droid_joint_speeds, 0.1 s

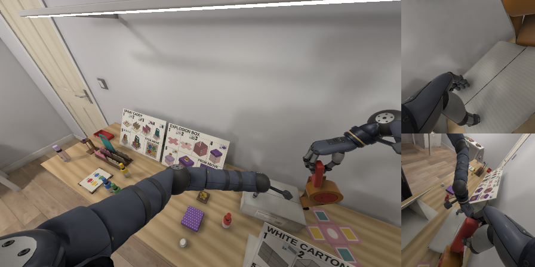R joints 83 55 -77 75 116 -90 -60, 531 -309 1159, -18 -8 -98, 9 99 -9, 17, tips 11 29 124, 22 60 126, 3 62 126, -12 50 120, -27 55 109. L joints 59 -6 -90 63 25 -62 69, 553 -159 919, 1 -1 -100, -96 27 -1, 72, tips 14 -3 125, 21 -88 126, 4 -93 125, -12 -95 122, -27 -96 107. Torso joints 846. Base. Camera 130 23 1569, 75 21 -63, 27 -96 0

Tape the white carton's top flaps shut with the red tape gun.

[0.04, -0.17, -0.06, 0.18, -0.23, 0.08, 0.34, 0.98, 0.010, -0.002, 0.000, 0.000, 0.000, 0.000, 0.000, 0.000, 0.000, 0.000, 0.000, 0.000, 0.000, 0.000, 0.000, 0.00, 0.01, 0.00, 0.01, 0.00, 0.00, 0.00, 0.20, 0.000, 0.000, 0.000, 0.001, -0.010, -0.004, 0.000, 0.000, 0.000, 0.000, 0.000, 0.000, 0.000, 0.000, 0.000, 0.000, 0.000, 0.000, 0.00]
